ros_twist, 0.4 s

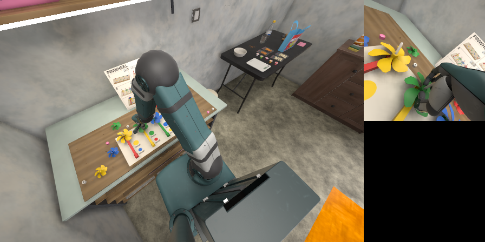R 502 172 52, 0 0 -100, 94 33 0, 10, tips 18 29 107, 19 63 108, 6 44 66. Base. Camera 1 138 752, 48 -27 -84, -49 -87 0

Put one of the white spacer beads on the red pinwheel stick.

twist: {linear: {x: 0.010, y: 0.011, z: 0.112}, angular: {x: -0.03, y: 0.00, z: 0.04}}
gripper: {position: 0.010}
thumb: {thumb_x: 0.000, thumb_y: 0.004, thumb_z: 0.000}
index: {index_x: -0.002, index_y: 0.004, index_z: 0.000}
middle: {middle_x: 0.000, middle_y: 0.000, middle_z: 0.016}
cmd_vel: {linear: {x: 0.000, y: 0.000}, angular: {z: 0.000}}
